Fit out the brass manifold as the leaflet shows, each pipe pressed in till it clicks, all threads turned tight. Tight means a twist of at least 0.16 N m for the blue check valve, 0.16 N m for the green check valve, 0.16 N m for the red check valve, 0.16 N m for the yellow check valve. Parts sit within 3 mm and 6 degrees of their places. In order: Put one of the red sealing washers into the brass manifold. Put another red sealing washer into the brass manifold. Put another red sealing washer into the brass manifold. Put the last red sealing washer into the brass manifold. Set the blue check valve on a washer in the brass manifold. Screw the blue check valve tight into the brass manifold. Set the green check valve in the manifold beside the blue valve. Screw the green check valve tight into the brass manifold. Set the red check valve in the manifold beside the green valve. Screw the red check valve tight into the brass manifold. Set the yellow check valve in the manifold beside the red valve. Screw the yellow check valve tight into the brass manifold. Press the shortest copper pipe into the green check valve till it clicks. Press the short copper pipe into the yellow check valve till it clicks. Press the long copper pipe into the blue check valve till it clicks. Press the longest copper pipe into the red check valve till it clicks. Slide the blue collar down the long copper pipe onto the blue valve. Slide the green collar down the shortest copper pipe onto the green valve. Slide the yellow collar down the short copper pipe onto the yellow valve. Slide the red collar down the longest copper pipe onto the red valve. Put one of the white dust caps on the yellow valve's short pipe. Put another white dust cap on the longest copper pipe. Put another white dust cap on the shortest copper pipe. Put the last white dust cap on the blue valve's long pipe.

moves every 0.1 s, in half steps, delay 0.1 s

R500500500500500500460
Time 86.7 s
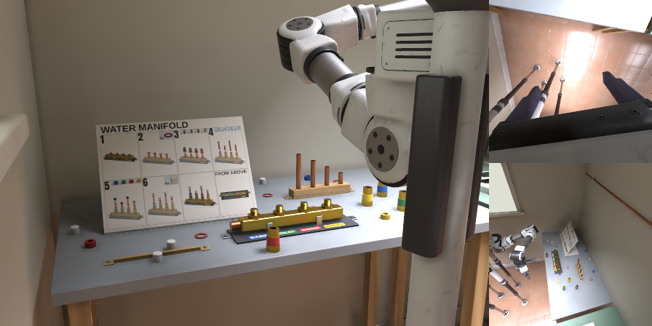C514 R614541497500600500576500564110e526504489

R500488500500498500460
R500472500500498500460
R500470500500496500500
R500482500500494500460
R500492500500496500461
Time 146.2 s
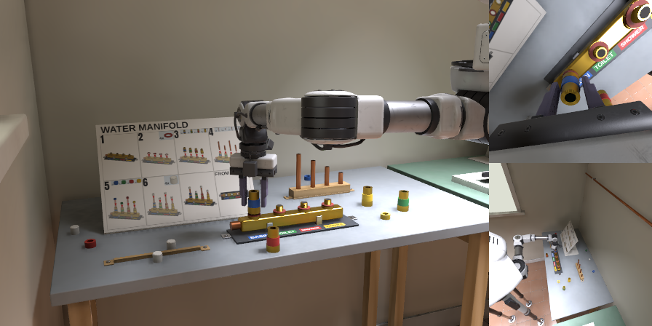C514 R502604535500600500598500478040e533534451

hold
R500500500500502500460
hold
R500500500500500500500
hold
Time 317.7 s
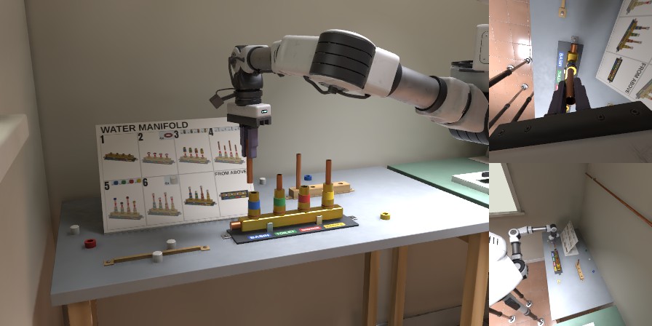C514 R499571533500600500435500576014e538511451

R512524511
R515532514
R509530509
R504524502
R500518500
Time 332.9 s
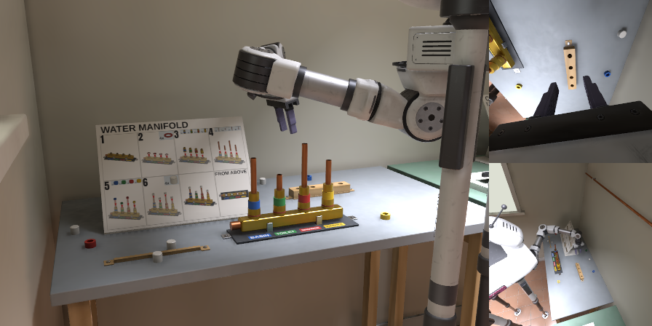C514 R533572609524596512452501587045e504520514

R540556590510482489500
R539556592510480489500
R539556592511480488500
R539558592511482488500
R539558592511482488500
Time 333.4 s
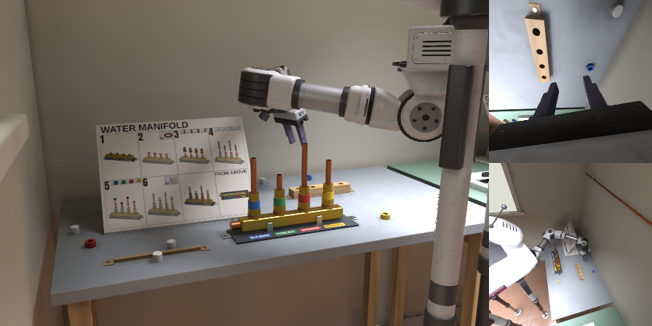C514 R543587632531592524438500578045e507532531

R537558591511482488500
R535564585512480490500
R532568579512480490500
R523564557511484492500
R512554533510488494500
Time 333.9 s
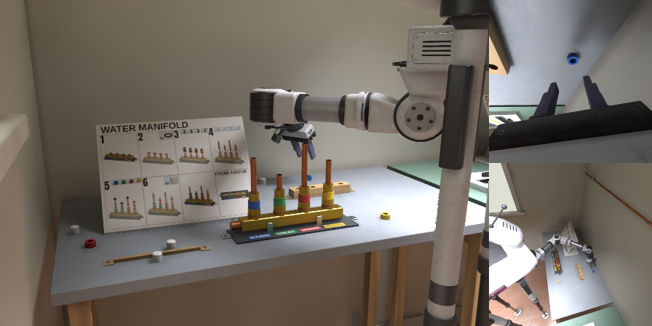C514 R552604654535586537426501567045e514545544

R503532515
hold
hold
hold
R502526501
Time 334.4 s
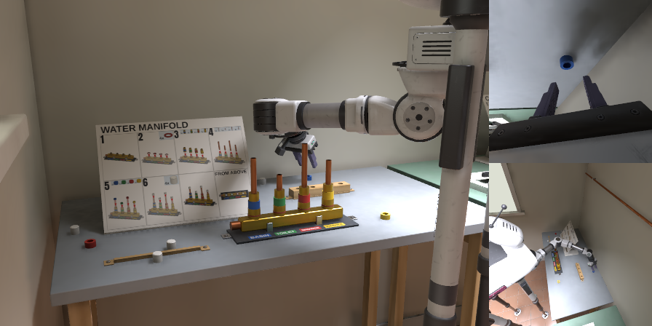C514 R553609657535584542424500564045e514548545

R504550502
R502556501
R500544500
R501526498
hold
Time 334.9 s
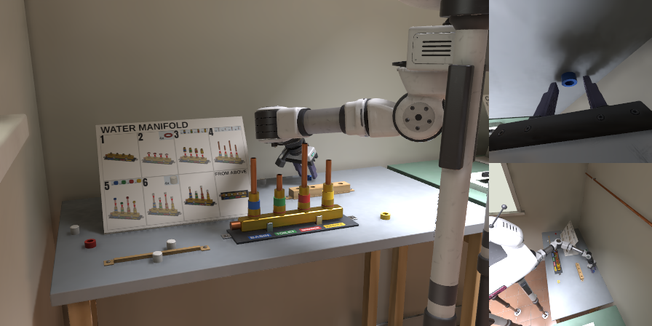C514 R554620657535584542424500564045e516554546

hold
hold
R500500500500500500460
R500500500500500500460
R500500500500500500460
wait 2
R500500500500500500470
hold
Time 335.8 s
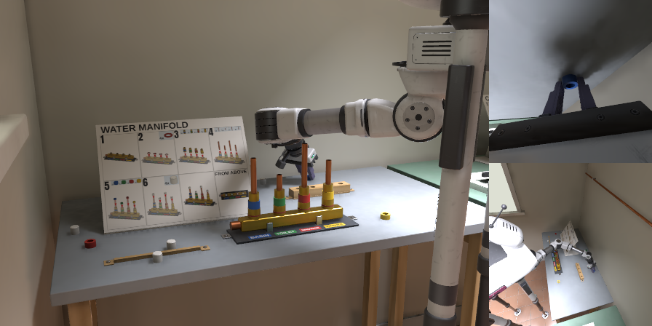C514 R554621657535584542424500564025e516554546

hold
R497486496
R494464486
R488446462
R485440432500504500500
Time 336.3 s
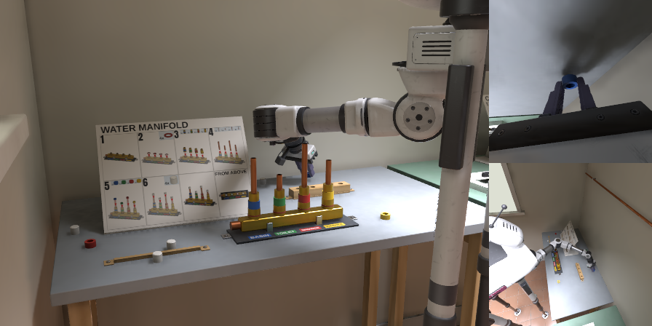C514 R553614654535584542423499564025e513550542

R486444412500508500500
R489450402498508499500
R489456398498508499500
R488458395498508499500
R483458397498508499500
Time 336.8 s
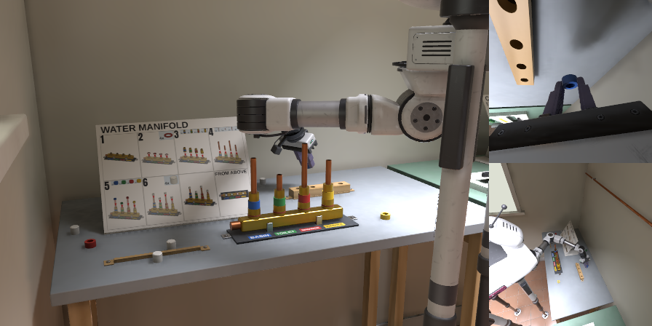C514 R549601628537584540428499569025e503542518

R475460400498510499500
R467460402498510499500
R462458402498508499500
R459456405500508500500
R456458406500508500500
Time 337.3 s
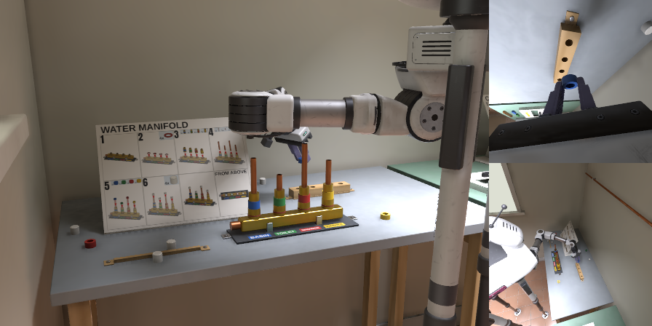C514 R541590603540584537433499574025e501538492

R452458408498508499500
R450458409498510499500
R449458411500510500500
R446458412500508500500
R444458411498508499500
